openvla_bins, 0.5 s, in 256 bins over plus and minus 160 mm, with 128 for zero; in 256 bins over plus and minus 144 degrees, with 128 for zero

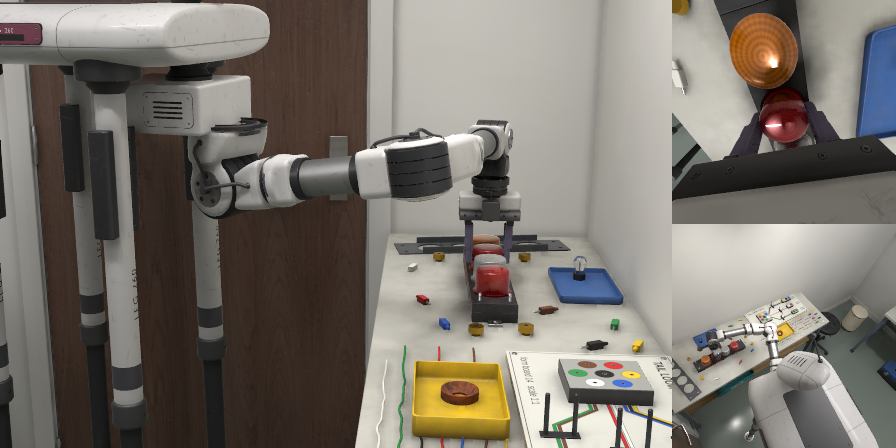R 286 60 1744, 0 97 23, 100 2 -9, 57. Base. Camera 1389, 0 -97 -24

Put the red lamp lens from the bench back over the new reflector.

128 128 128 128 128 128 177 128 128 128
